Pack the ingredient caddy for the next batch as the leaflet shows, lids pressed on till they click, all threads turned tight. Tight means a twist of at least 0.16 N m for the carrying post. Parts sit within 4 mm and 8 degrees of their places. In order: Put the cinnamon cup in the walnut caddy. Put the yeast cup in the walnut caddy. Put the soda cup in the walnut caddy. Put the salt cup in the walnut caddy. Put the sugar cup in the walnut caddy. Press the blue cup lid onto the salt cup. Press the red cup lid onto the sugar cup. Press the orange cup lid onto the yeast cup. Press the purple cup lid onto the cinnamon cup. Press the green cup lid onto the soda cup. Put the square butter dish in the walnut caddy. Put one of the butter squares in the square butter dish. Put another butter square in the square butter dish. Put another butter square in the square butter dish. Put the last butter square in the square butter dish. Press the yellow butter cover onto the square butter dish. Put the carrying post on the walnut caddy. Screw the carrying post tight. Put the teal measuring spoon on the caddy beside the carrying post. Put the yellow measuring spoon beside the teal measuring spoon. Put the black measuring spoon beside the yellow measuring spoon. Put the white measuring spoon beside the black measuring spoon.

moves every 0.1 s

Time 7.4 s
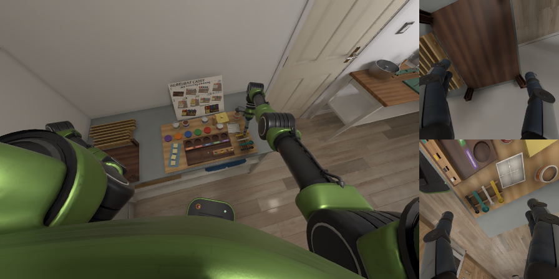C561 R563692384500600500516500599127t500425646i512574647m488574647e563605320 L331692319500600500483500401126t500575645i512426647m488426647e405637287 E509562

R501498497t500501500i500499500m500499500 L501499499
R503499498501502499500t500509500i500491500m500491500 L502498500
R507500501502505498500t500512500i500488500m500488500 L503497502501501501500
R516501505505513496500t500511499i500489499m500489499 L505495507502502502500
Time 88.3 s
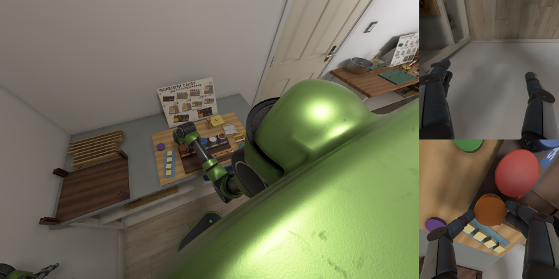C555 R460697374501600499584499445050t500468644i512534646m488535646e525656295 L344697206486599502525505403126t500575645i512426647m488426647e431654207 E455555

hold
R502502499
R502502499
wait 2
R502505499
R502507499
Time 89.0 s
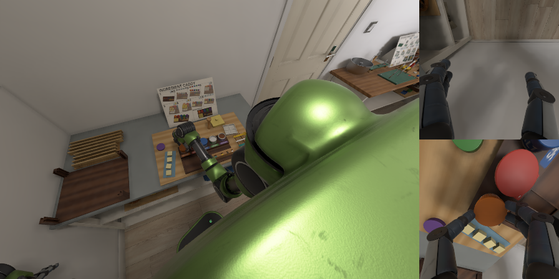C555 R460698374502600499584498445050t500468644i512534646m488535646e524656296 L344697206486599502525505403126t500575645i512426647m488426647e431654207 E455555

R502509499
R502510499
hold
hold
R502505499
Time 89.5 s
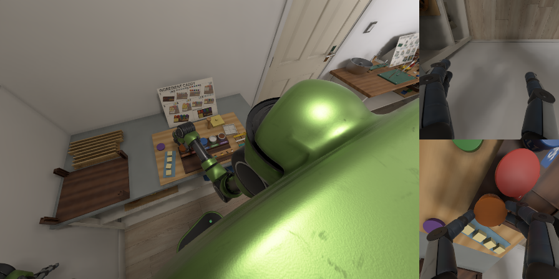C555 R460698374502600499584498445050t500468644i512534646m488535646e524656296 L344697207486599502525506403126t500575645i512426647m488426647e431654208 E455555

R502502499
R502501499
R502500499
hold
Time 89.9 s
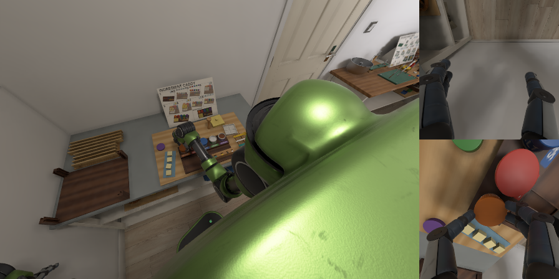C555 R460698374502600499584498445050t500468644i512534646m488535646e524656296 L344697207486599502525505403126t500575645i512426647m488426647e431654207 E455555

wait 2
Rt500516496i500486497m500485497
R502500499t500501500i500500501m500500501
Rt500499500i500501500m500502500
Rt500498500i500503500m500503500
R501499500t500497500i500503500m500503500
R501498500t500494500i500506500m500506500
R501492500t500493501i500504500m500504500
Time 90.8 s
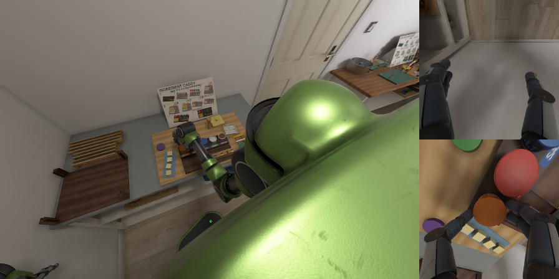C555 R460698373502600499584498445060t500462645i512539647m488539647e524656295 L344697206486599502525505403126t500575645i512426647m488426647e431654207 E455555

R500486500t500495501
R496476501500498501500i500501500
R489471502500495501500
R474476505500492501500
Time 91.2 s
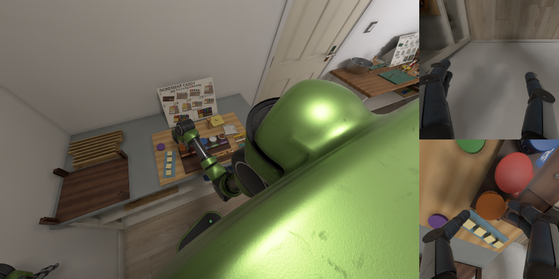C555 R459692374501600499585498447068t500457646i512541647m488541647e523655297 L344697206486599502525505403126t500575645i512426647m488426647e431654207 E455555

R458488508501490500500
R444505511501488500500
R437517512501487501500
R434524513500486501500
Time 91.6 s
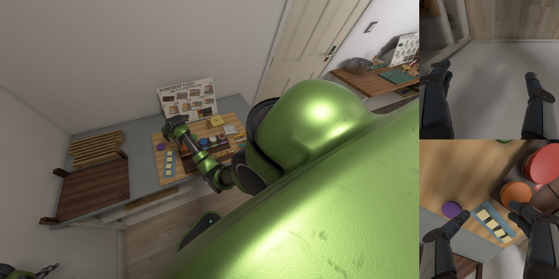C555 R443691377502600500591498458068t500457646i512541647m488541647e514652305 L344697206486599502525505403126t500575645i512426647m488426647e431654207 E455555

R434527513500487502500
R438526512501487502500
R445525511501489502500
R461521508501491502500
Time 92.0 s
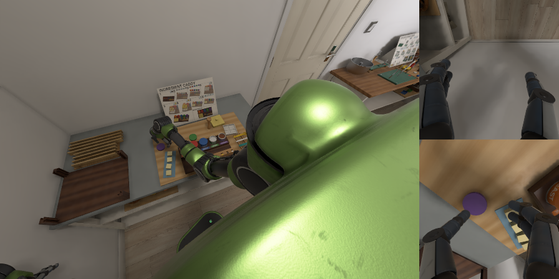C555 R423700381501600500596499471068t500457646i512541647m488541647e501644315 L344697206486599502525505403126t500575645i512426647m488426647e432654207 E455555

R476517504
R490511502
hold
hold
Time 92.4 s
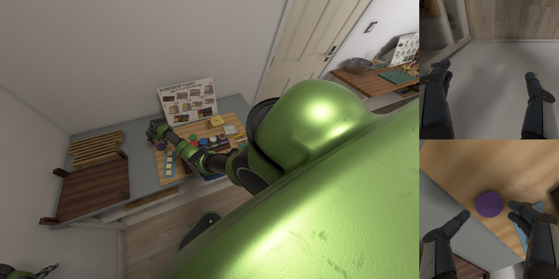C555 R417704382500600500597500476068t500457646i512541647m488541647e496640318 L344697206486599502525505403126t500575645i512426647m488426647e432654207 E455555

hold
hold
R501506500
R502513500
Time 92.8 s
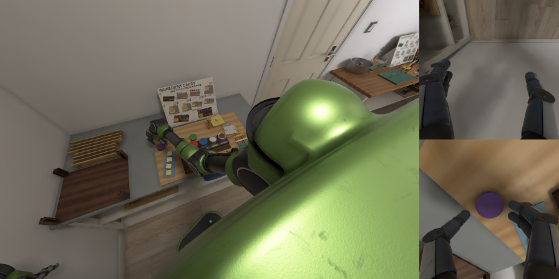C555 R417705382500600500597500476068t500457646i512541647m488541647e496640318 L344697206486599502525505403126t500575645i512426647m488426647e432654207 E455555

R502518500
R502518500
R501513500
hold
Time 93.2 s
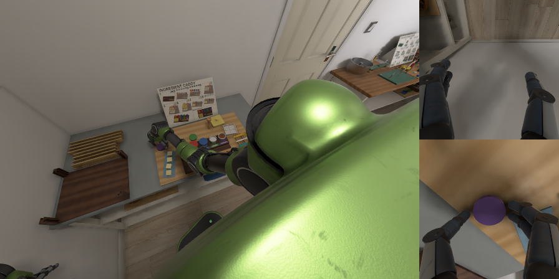C555 R417711382500600500597500476068t500457646i512541647m488542647e496640319 L344697206486599502525505403126t500575645i512426647m488426647e432654207 E455555

hold
hold
R501501499500499500500
hold
hold
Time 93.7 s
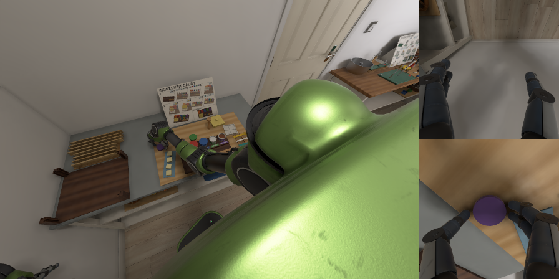C555 R417711383500600500597500476068t500457646i512542646m488542647e495639319 L344697206486599502525505403126t500575645i512426647m488426647e432654207 E455555

hold
R502500500t500505500i500495500m500495500
hold
Rt500505500
Rt500505500i500495500m500495500
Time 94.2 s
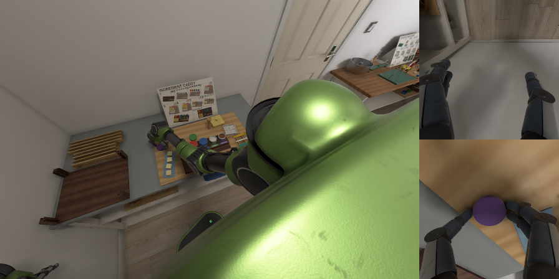C555 R417711383500600500597500476061t500461646i512539647m488539647e495639319 L344697206486599502525505403126t500575645i512426647m488426647e432654207 E455555

Rt500505500i500495500m500495500
Rt500505500i500495500m500495500
Rt500505500i500495500m500495500
Rt500500499i500499500m500495500
Rt500506498i500495499
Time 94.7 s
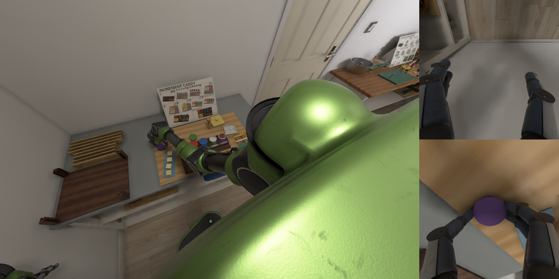C555 R417711383500600500597500476055t500464646i512535647m488536647e495639319 L344697206486599502525505403126t500575645i512426647m488426647e432654207 E455555

R501501499t500519495i500486497m500486497
Rt500531490i500477494m500477494
Rt500532489i500474493m500474493
R501496499i500473493m500473493
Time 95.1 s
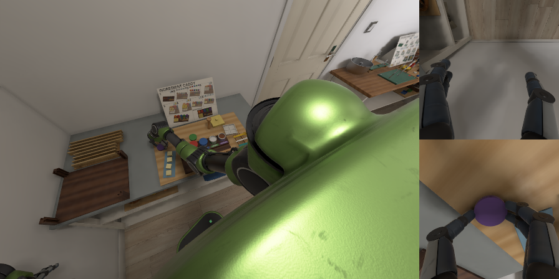C555 R417711383500600500597500476051t500468644i512535646m488535646e495639319 L344697206486599502525505403126t500575645i512426647m488426647e431654207 E455555

R501489499
R505475500500501501500
R513458501501502502500
R527451503
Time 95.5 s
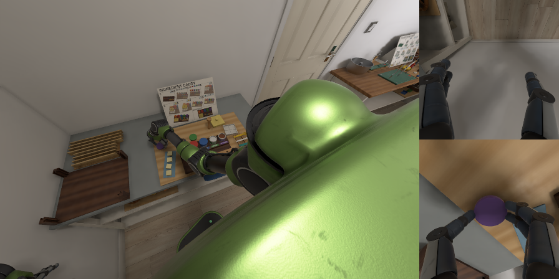C555 R418705382499600500597501476050t500468644i512535646m488535646e497641317 L344697206486599502525505403126t500575645i512426647m488426647e432654207 E455555

R544455505501502502500
R558467507500502502500
R568479509500502502500
R572489509500502502500
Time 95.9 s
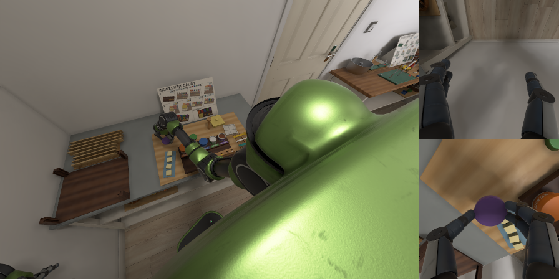C555 R433692385496600501596504474050t500468644i512535646m488535646e508647313 L344697206486599502525506403126t500575645i512426647m488426647e432654207 E455555

R575494509500502502500
R575496509500502502500
R575496509500502502500
R574496509500502502500
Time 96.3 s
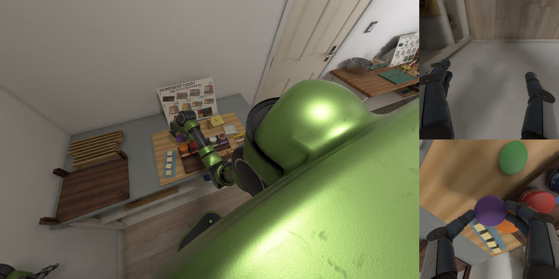C555 R457691388494600502596507471050t500468644i512535646m488535646e519652308 L344697206486599502525505403126t500575645i512426647m488426647e431654207 E455555

R574496509501503501500
R574496509501503501500
R574496509501502501500
R574496509500502502500
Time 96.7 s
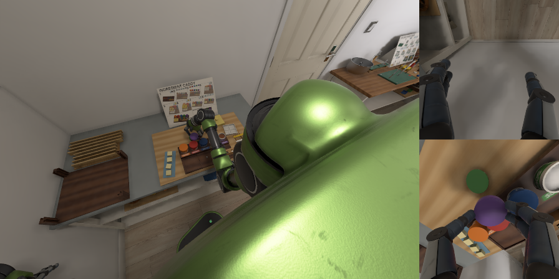C555 R480690391492600503595509469050t500468644i512535646m488535646e528654303 L344697206486599502525505403126t500575645i512426647m488426647e431654207 E455555

R574496509500502502500
R574496509500502502500
R574496509501502502500
R573498509501502501500
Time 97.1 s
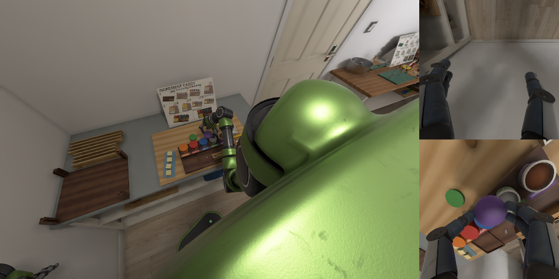C555 R504688394489599504594512467050t500468644i512535646m488535646e533655302 L344697206486599502525505403126t500575645i512426647m488426647e431654207 E455555

R571501509501502501500
R559506507501502501500
R542512505
R524514502
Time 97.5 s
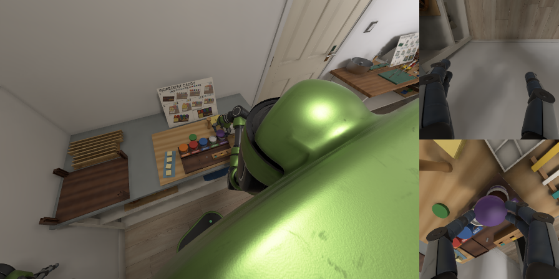C555 R524690397487599505593514465050t500468644i512535646m488535646e537654304 L344697206486599502525505403126t500575645i512426647m488426647e431654207 E455555

R511511501500501500500
R504507500
R501503499
hold
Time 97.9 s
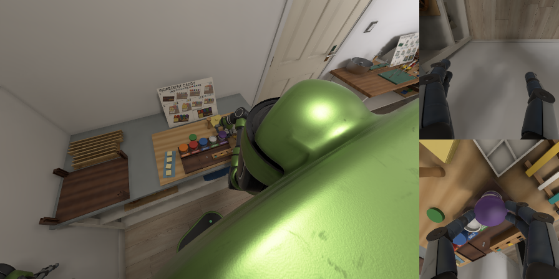C555 R526693397487599505592514464050t500468644i512535646m488535646e538654304 L344697206486599502525505403126t500575645i512426647m488426647e431654207 E455555

hold
R500500499
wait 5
R500500499
hold
Rt500530490i500473492m500473492
R500499499
hold
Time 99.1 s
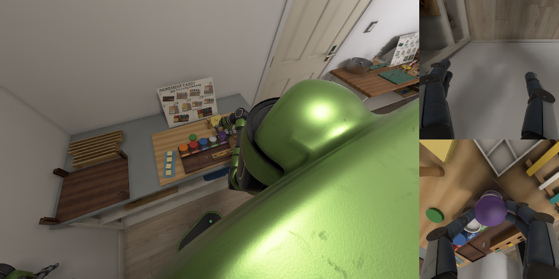C555 R526694397487599505592514464050t500468644i512534646m488535646e538655303 L344697206486599502525505403126t500575645i512426647m488426647e431654207 E455555

hold
R500501500500500499500
R500504500499500498500
R499505500
R499505500
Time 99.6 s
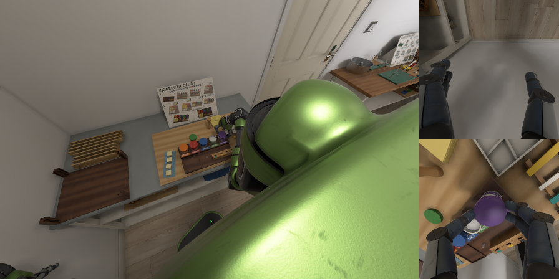C555 R526695397489599504592512464050t500468644i512534646m488535646e538654304 L344697206486599502525505403126t500575645i512426647m488426647e431654207 E455555

R498504500500500498500
R497503501499500496500
R496503501498500494500
R497503501497500493500
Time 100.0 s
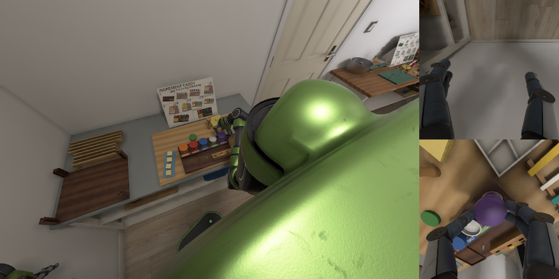C555 R525696398492600503593508464050t500468644i512534646m488535646e537654304 L344697206486599502525505403126t500575645i512426647m488426647e431654207 E455555

R498503500497500492500
R499503500497500492500
R500503499498500494500
R501504499
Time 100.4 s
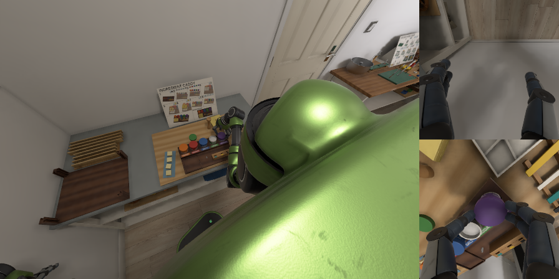C555 R525697398501600500593499464050t500468644i512534646m488535646e536654306 L344697206486599502525505403126t500575645i512426647m488426647e431654207 E455555

hold
hold
hold
R501504499
R501507499
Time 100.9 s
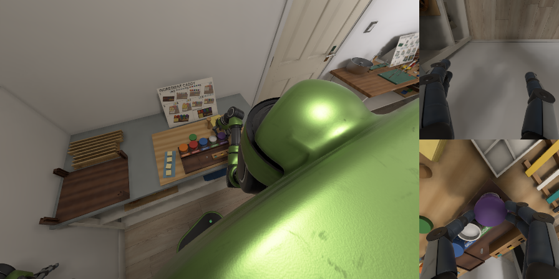C555 R525698398502600500593498464050t500468644i512534646m488535646e536654306 L344697206486599502525505403126t500575645i512426647m488426647e431654207 E455555

R501509499
R501510499
hold
hold
R501504498
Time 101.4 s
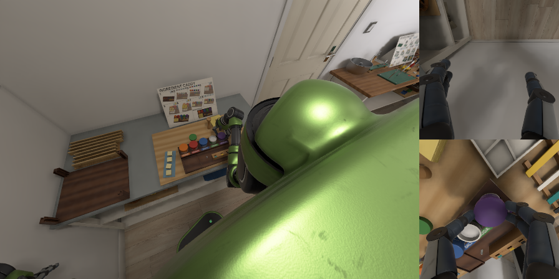C555 R525698399502600500593498464050t500468644i512534646m488535646e536654307 L344697207486599502525506403126t500575645i512426647m488426647e431654208 E455555

R501501498t500531489i500474494m500474494
R501500498
hold
hold
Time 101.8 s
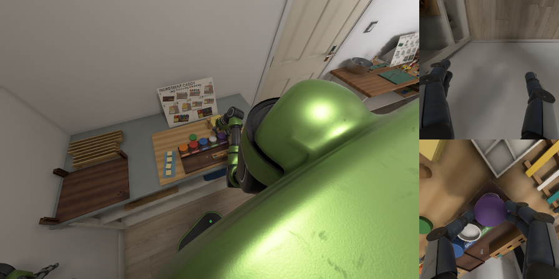C555 R525698398502600500593498464050t500468644i512535646m488535646e536654306 L344697206486599502525505403126t500575645i512426647m488426647e431654207 E455555

hold
R501504498
R501508499
R501511498
R501512498
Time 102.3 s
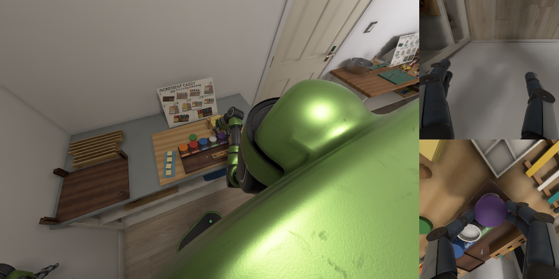C555 R525698399502600500593498464050t500468644i512535646m488535646e536654307 L344697207486599502525506403126t500575645i512426647m488426647e431654207 E455555

R501512498
hold
R501506498
R501501498
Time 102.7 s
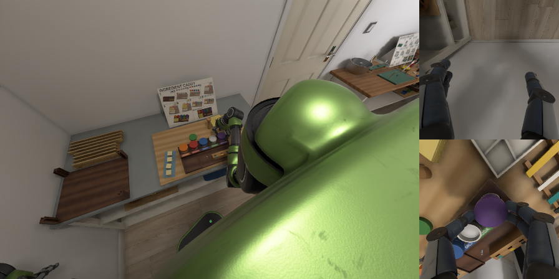C555 R525698399502600500593498464050t500468644i512535646m488535646e536654307 L344697207486599502525506403126t500575645i512426647m488426647e431654208 E455555

R501500498
R501500498
R501500498
hold
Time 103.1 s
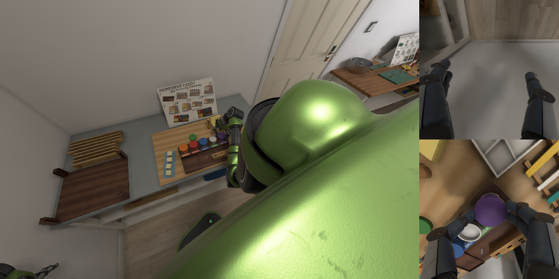C555 R525698398502600500593498464050t500468644i512535646m488535646e536654306 L344697206486599502525505403126t500575645i512426647m488426647e431654207 E455555

hold
Rt500516496i500486498m500486498
R501500499t500499500i500499500m500499500
Rt500498500i500501500m500501500
R501499499t500498500i500502500m500503500
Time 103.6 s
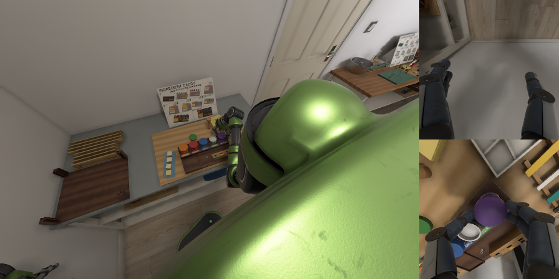C555 R525698398502600500593498464055t500465644i512537646m488537646e536654306 L344697206486599502525505403126t500575645i512426647m488426647e431654207 E455555

Rt500498500i500503500m500504500
R501497499t500494501i500506500m500506500
R501492499t500492501m500503500
R499484499t500495501i500502500
R493474500500499500500
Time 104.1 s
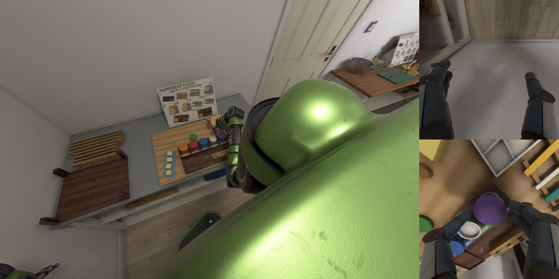C555 R525696398502600500593498464067t500458645i512542646m488541646e536654306 L344697206486599502525505403126t500575645i512426647m488426647e431654207 E455555

R482468501500498500500
R463475503500497500500
R444488505500496501500
R431503507500495501500
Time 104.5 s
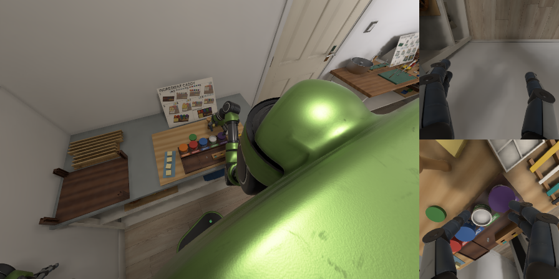C555 R515688399502600500594498466067t500458645i512542646m488541646e534653309 L344697206486599502525505403126t500575645i512426647m488426647e431654207 E455555

R424513508500495501500
R422519507500495501500
R423522507501495501500
R428525506501495502500
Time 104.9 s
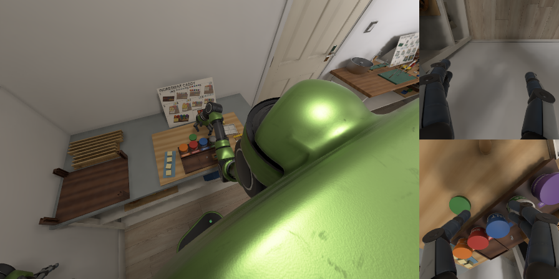C555 R491693401501600499596498472067t500458645i512541646m488541646e527651314 L344697206486599502525505403126t500575645i512426647m488426647e431654207 E455555

R436528506501496502500
R455528504501497502500
R474525502501498501500
R489516501
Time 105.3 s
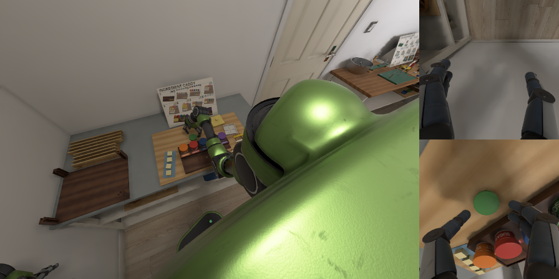C555 R474702403500600500597499476067t500458645i512541647m488541646e521648318 L344697206486599502525505403126t500575645i512426647m488426647e432654207 E455555

R497508500
hold
hold
hold
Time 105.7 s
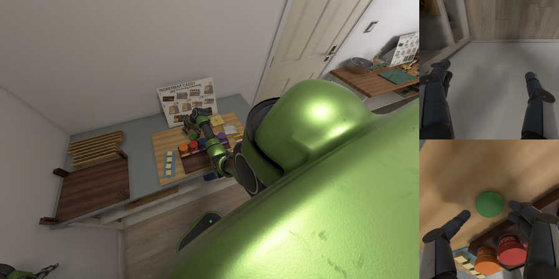C555 R472704403500600500597500476067t500458645i512541647m488541646e520648318 L344697206486599502525505403126t500575645i512426647m488426647e431654207 E455555

R501504499
R501508500
R501513500
R501515500
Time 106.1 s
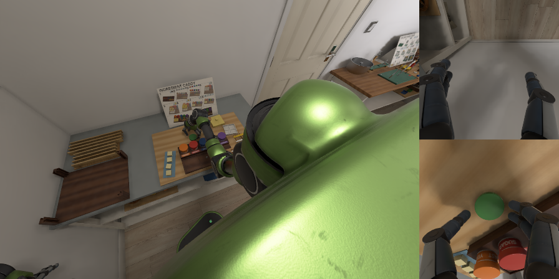C555 R473707403500600500597500476067t500458645i512541647m488541646e521648318 L344697206486599502525505403126t500575645i512426647m488426647e431654207 E455555

R501514500
R501512499
R501508499
hold
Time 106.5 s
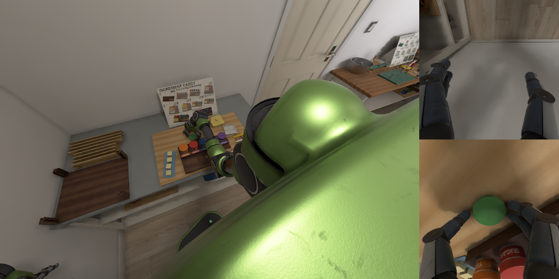C555 R473711403500600500597500476067t500458645i512542646m488541646e520648318 L344697206486599502525505403126t500575645i512426647m488426647e431654207 E455555

hold
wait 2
Rt500505500i500495500m500495500
hold
Rt500505500
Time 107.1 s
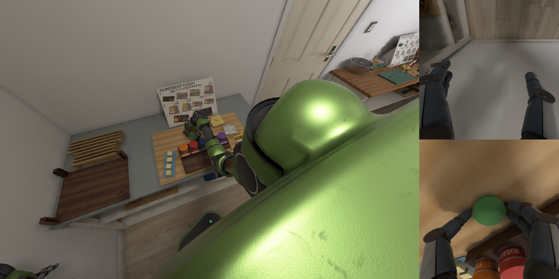C555 R473711404500600500597500476063t500460645i512540646m488540646e520648319 L344697206486599502525505403126t500575645i512426647m488426647e431654207 E455555

Rt500505500i500495500m500495500
Rt500505500i500495500
Rt500505500i500495500m500495500
Rt500505500i500495500m500495500
Rt500505500i500495500m500495500
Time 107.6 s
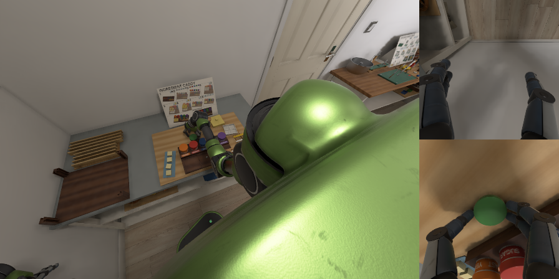C555 R473711404500600500597500476055t500465646i512537647m488536646e520648319 L344697206486599502525505403126t500575645i512426647m488426647e431654207 E455555

Rt500499500i500499500m500500501
Rt500512498i500491499m500491499
Rt500524493i500482497m500482497
Rt500533488i500474494m500474494
R500497499i500474493m500473493
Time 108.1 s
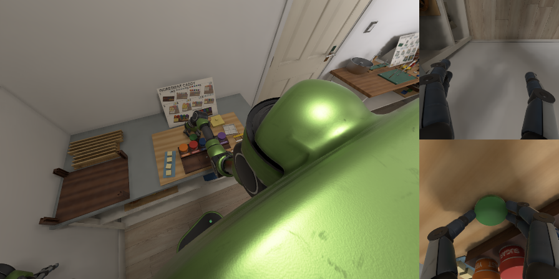C555 R473711404500600500597500476051t500469644i512536646m488536646e520648319 L344697206486599502525505403126t500575645i512426647m488426647e431654207 E455555

R500489499500501501500i500472493m500472493
R505475498500505502500
R512457496501510503500
R526450491501514504500
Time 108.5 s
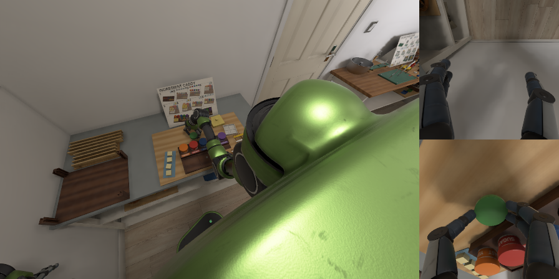C555 R475702403498600501595502470050t500469644i512536646m488536646e522649316 L344697206486599502525505403126t500575645i512426647m488426647e432654207 E455555

R541451486502516505500
R555462480502517505500
R565474477502518505500
R568485476502518505500
